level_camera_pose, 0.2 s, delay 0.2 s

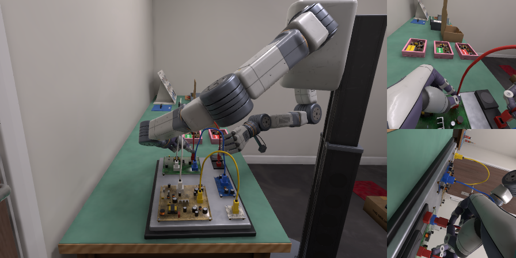R 96 350 841, -91 41 0, -3 -7 -100, 0, tips 18 37 107, 19 53 108, 7 45 67, -10 42 59, -21 41 53. L -1 365 889, 71 68 19, 17 9 -98, 0, tips 20 -40 125, 17 -54 126, 6 -44 66, -10 -41 59, -21 -41 53. Base. Camera 442, 1 30 95, 100 -3 0
R524587460409541500497493400000t500500500i500500500m500500500r500500500l500500500 L500591472571568519517509402000t500500500i500500500m500500500r500500500l500500500 B500500500

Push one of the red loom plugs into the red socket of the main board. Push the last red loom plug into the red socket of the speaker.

R524588460411545497501494400000t501504498i501496498r500500499 L501591472571568517517507402000t496491497i501511497
